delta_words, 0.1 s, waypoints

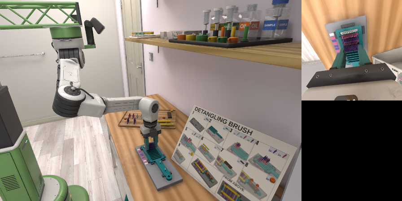R -18 558 731, 0 100 0, 92 0 39, 38. Base. Camera 620, -1 38 92, 100 4 0

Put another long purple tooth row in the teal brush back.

R down 5 tipaway 0 close 6 B500501500
